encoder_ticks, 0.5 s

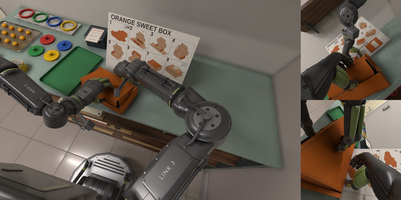R joints 106 30 -116 94 89 -32 -9, 561 -52 933, 30 -10 -95, 34 94 1, 49, tips 15 15 125, 21 79 125, 4 79 125, -12 79 122, -28 81 109. L joints 92 23 -105 133 15 -90 103, 439 -11 966, 48 -13 -87, -84 22 -49, 49, tips 16 -14 125, 21 -78 125, 4 -78 125, -13 -74 122, -27 -75 109. Torso joints 383. Base. Camera 184 -249 1510, 46 7 -89, 28 -96 6
3250,2393,732,3114,3065,1686,1947,49,15,15,125,21,79,125,4,79,125,-12,79,122,-28,81,109,3090,2315,858,3558,2223,1019,3215,49,16,-14,125,21,-78,125,4,-78,125,-13,-74,122,-27,-75,109,383,0,0,2048

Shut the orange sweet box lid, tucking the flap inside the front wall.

3250,2392,731,3116,3062,1686,1952,48,18,16,125,21,79,125,4,79,125,-12,79,122,-28,81,109,3099,2318,889,3563,2310,1023,3195,49,15,-15,125,21,-79,125,4,-78,125,-13,-80,121,-27,-81,109,383,0,0,2048
